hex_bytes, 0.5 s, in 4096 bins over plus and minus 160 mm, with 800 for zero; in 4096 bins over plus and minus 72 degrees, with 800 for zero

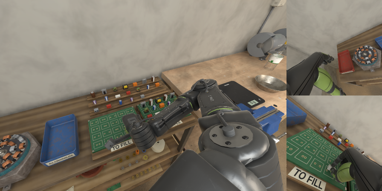R -69 523 320, -9 98 18, -37 -20 91, 0, tips 15 43 122, 16 60 127, 7 44 69, -10 41 61, -22 40 55. L -569 223 1, 0 100 0, 66 0 -75, 96, tips 15 12 123, 21 -106 124, 4 -106 125, -13 -107 122, -28 -104 102. Base. Head -42 43. Camera 552, 0 68 73, 100 0 0

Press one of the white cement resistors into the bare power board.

80581C7A8800800800FFF8008008008008008008007FD81080180281180A7FF8138037F1805800800800000800800800800800800800800800800800800800800800800800800800800
